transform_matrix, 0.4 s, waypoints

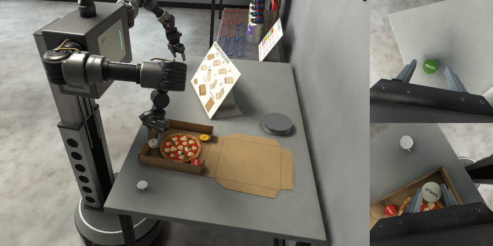R 320 -110 106, -9 -33 -94, -96 26 0, 46. L 191 797 71, 14 31 -94, 91 -40 0, 72. Base. Camera 716 -1053 1022, -20 76 -62, 97 25 0
right matrix: -0.247 -0.965 -0.091 0.320 -0.905 0.263 -0.335 -0.110 0.347 0.000 -0.938 0.106; gripper: 0.046
left matrix: 0.380 0.915 0.136 0.191 0.859 -0.404 0.314 0.797 0.342 -0.002 -0.940 0.071; gripper: 0.072
base: 0.000 0.000 0.000

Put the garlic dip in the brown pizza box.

right matrix: -0.246 -0.965 -0.091 0.320 -0.905 0.262 -0.334 -0.112 0.346 0.000 -0.938 0.106; gripper: 0.042
left matrix: 0.380 0.915 0.136 0.192 0.859 -0.404 0.313 0.796 0.342 -0.002 -0.940 0.057
